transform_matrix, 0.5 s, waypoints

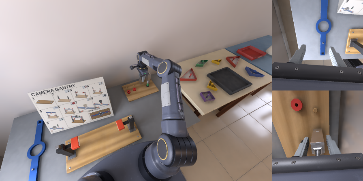R 648 -352 73, 0 0 -100, 100 0 0, 45. L 389 503 262, 0 0 -100, -12 -99 0, 62. Base. Camera 43 -30 759, 57 -25 -78, -41 -91 0
right matrix: 0.002 1.000 -0.001 0.648 1.000 -0.002 -0.003 -0.352 -0.003 -0.001 -1.000 0.073; gripper: 0.045
left matrix: 0.993 -0.120 0.001 0.389 -0.120 -0.993 -0.005 0.503 0.001 0.005 -1.000 0.262; gripper: 0.062
base: 0.000 0.000 0.000

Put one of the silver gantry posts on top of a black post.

right matrix: 0.002 1.000 0.000 0.648 1.000 -0.002 -0.003 -0.352 -0.003 0.000 -1.000 0.072; gripper: 0.005
left matrix: 0.993 -0.120 0.000 0.389 -0.120 -0.993 -0.005 0.503 0.001 0.005 -1.000 0.262
